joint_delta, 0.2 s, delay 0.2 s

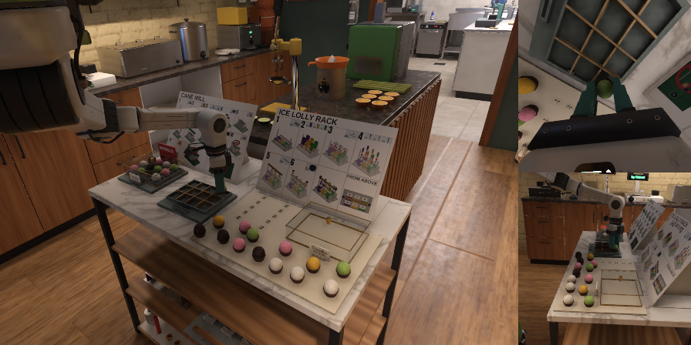R joints -73 66 95 66 -69 -76 32, 783 301 878, 0 0 -100, 49 87 0, 31. Torso joints 547. Base. Camera 279 -555 1450, 55 69 -47, 77 -64 -4

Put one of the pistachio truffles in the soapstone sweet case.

R507485501477508514511515 B500500500
